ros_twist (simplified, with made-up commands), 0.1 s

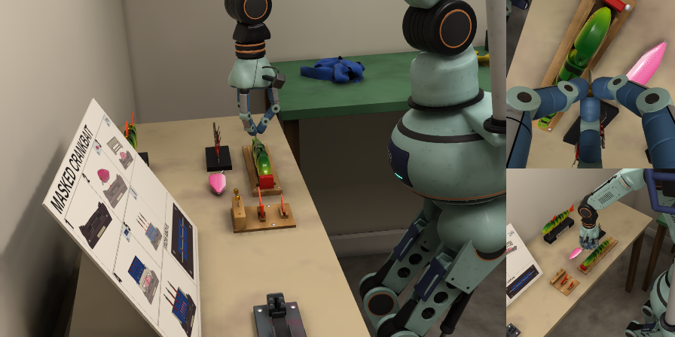R 395 118 960, 0 0 -100, 100 2 0, 3, tips 0 -10 146, 9 5 146, -7 4 146. Base. Camera 478 1419 1398, -5 -93 -38, -100 8 -6

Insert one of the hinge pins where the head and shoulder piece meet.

twist: {linear: {x: -0.040, y: 0.002, z: -0.031}, angular: {x: -0.02, y: -0.02, z: 0.00}}
gripper: {position: 0.000}
thumb: {thumb_x: 0.000, thumb_y: 0.000, thumb_z: 0.000}
index: {index_x: 0.000, index_y: 0.000, index_z: 0.000}
middle: {middle_x: 0.000, middle_y: 0.000, middle_z: 0.000}
cmd_vel: {linear: {x: 0.000, y: 0.000}, angular: {z: 0.00}}
